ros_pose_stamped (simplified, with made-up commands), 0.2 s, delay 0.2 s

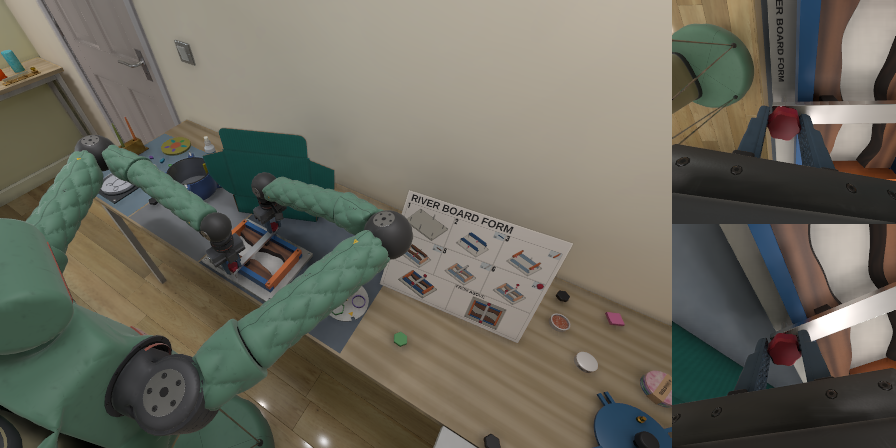R 708 -66 84, 0 0 -100, -92 39 0, 33. L 497 -20 82, 0 0 -100, 90 -43 0, 33. Base. Camera 22 -593 1039, 61 25 -75, 36 -93 -1
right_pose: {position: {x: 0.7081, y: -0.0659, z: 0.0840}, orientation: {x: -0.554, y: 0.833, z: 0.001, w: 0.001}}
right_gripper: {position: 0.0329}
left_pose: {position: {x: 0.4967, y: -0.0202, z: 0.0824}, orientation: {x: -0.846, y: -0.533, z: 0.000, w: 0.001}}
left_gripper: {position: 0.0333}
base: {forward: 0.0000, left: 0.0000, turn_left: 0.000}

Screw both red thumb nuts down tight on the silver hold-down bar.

right_pose: {position: {x: 0.7095, y: -0.0653, z: 0.0832}, orientation: {x: -0.134, y: 0.991, z: -0.002, w: 0.001}}
right_gripper: {position: 0.0000}
left_pose: {position: {x: 0.4975, y: -0.0201, z: 0.0820}, orientation: {x: -0.995, y: -0.097, z: 0.000, w: 0.001}}
left_gripper: {position: 0.0233}
base: {forward: 0.0000, left: 0.0001, turn_left: 0.000}
